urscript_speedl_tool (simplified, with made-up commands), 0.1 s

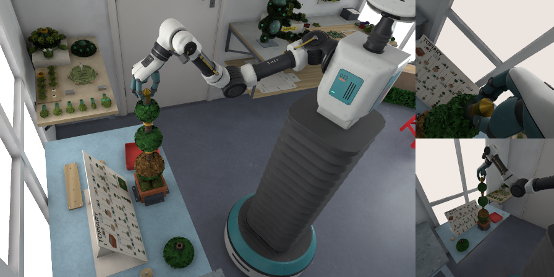R -136 630 803, 0 100 1, -83 0 -55, 17, tips 15 30 124, 24 62 125, 7 62 125, -10 40 59, -21 40 54. Base. Camera 1197, 8 71 70, 99 -11 0

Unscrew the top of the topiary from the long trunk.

speedl(in_tool([-0.003, 0.001, -0.003, 0.00, 0.00, -1.81]), a=5)
rq_move(248)
set_thumb([-0.003, -0.030, 0.015])
set_index([0.001, 0.014, 0.006])
set_middle([0.000, 0.010, 0.006])
set_ring([0.000, 0.000, 0.000])
set_little([-0.003, 0.006, -0.014])
set_base([0.000, 0.000, 0.00])
